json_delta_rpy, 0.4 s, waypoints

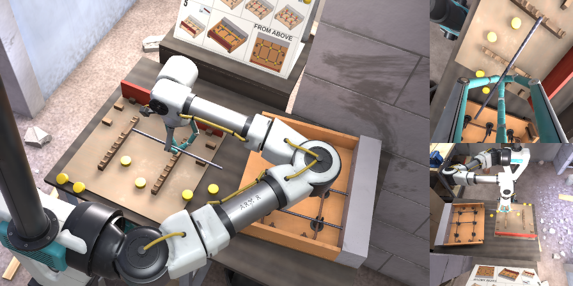R 452 -89 139, 0 1 -100, 100 -3 0, 0, tips 0 -9 199, 5 2 199, -5 2 199. Base. Camera -236 -400 1243, 55 16 -82, 37 -93 6

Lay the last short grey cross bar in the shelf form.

{"arm": {"position": {"x": 83.0, "y": -136.5, "z": -0.1}, "rotation": {"roll": -0.5, "pitch": 0.1, "yaw": 2.1}, "thumb": {"thumb_x": 0.0, "thumb_y": 4.9, "thumb_z": -1.6}, "index": {"index_x": -6.1, "index_y": -3.4, "index_z": -2.6}, "middle": {"middle_x": 6.1, "middle_y": -3.5, "middle_z": -2.7}}, "base": {"forward": 0.1, "left": 0.2, "turn_left": 0.0}}
